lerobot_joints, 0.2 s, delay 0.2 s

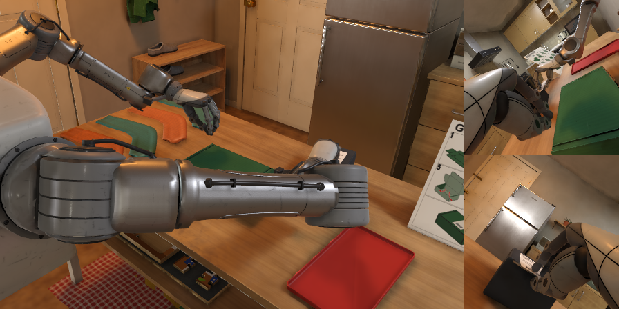R joints 68 45 -100 66 -42 -36 147, 868 -185 83, 70 13 -71, 69 13 71, 7, tips 16 37 135, 25 60 136, 6 61 136, -11 61 131. L joints 80 59 -108 88 25 28 57, 708 130 136, 16 -44 -88, -30 83 -47, 0, tips 18 -46 133, 26 -56 136, 7 -56 134, -11 -56 131. Torso joints 739. Base. Camera -106 -634 700, 67 55 -50, 65 -76 3
{"right_j1.pos": 68.1, "right_j2.pos": 44.9, "right_j3.pos": -100.0, "right_j4.pos": 66.0, "right_j5.pos": -42.3, "right_j6.pos": -36.2, "right_j7.pos": 146.8, "right_grip.pos": 7, "right_thumb_x.pos": 16.3, "right_thumb_y.pos": 37.3, "right_thumb_z.pos": 134.5, "right_index_x.pos": 24.9, "right_index_y.pos": 60.5, "right_index_z.pos": 135.7, "right_middle_x.pos": 6.2, "right_middle_y.pos": 60.7, "right_middle_z.pos": 135.9, "right_ring_x.pos": -10.9, "right_ring_y.pos": 61.1, "right_ring_z.pos": 131.3, "left_j1.pos": 80.0, "left_j2.pos": 59.3, "left_j3.pos": -107.9, "left_j4.pos": 87.7, "left_j5.pos": 24.9, "left_j6.pos": 27.6, "left_j7.pos": 56.8, "left_grip.pos": 0, "left_thumb_x.pos": 17.9, "left_thumb_y.pos": -45.9, "left_thumb_z.pos": 133.2, "left_index_x.pos": 26.1, "left_index_y.pos": -55.9, "left_index_z.pos": 135.8, "left_middle_x.pos": 6.7, "left_middle_y.pos": -56.3, "left_middle_z.pos": 134.4, "left_ring_x.pos": -11.1, "left_ring_y.pos": -55.5, "left_ring_z.pos": 131.2, "t1.pos": 738.6, "forward.pos": 0.0, "left.pos": 0.0, "turn_left.pos": 0.0}

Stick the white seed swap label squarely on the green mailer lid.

{"right_j1.pos": 68.1, "right_j2.pos": 44.9, "right_j3.pos": -100.0, "right_j4.pos": 65.8, "right_j5.pos": -42.4, "right_j6.pos": -36.1, "right_j7.pos": 146.9, "right_grip.pos": 0, "right_thumb_x.pos": 17.6, "right_thumb_y.pos": 50.2, "right_thumb_z.pos": 131.1, "right_index_x.pos": 23.3, "right_index_y.pos": 52.1, "right_index_z.pos": 133.4, "right_middle_x.pos": 6.3, "right_middle_y.pos": 55.0, "right_middle_z.pos": 133.5, "right_ring_x.pos": -10.9, "right_ring_y.pos": 53.5, "right_ring_z.pos": 131.3, "left_j1.pos": 80.0, "left_j2.pos": 59.2, "left_j3.pos": -108.0, "left_j4.pos": 87.6, "left_j5.pos": 24.9, "left_j6.pos": 27.6, "left_j7.pos": 56.9, "left_grip.pos": 0, "left_thumb_x.pos": 17.8, "left_thumb_y.pos": -48.8, "left_thumb_z.pos": 132.2, "left_index_x.pos": 25.5, "left_index_y.pos": -53.4, "left_index_z.pos": 134.9, "left_middle_x.pos": 6.6, "left_middle_y.pos": -56.1, "left_middle_z.pos": 134.3, "left_ring_x.pos": -11.1, "left_ring_y.pos": -55.5, "left_ring_z.pos": 131.2, "t1.pos": 738.6, "forward.pos": 0.0, "left.pos": 0.0, "turn_left.pos": 0.0}
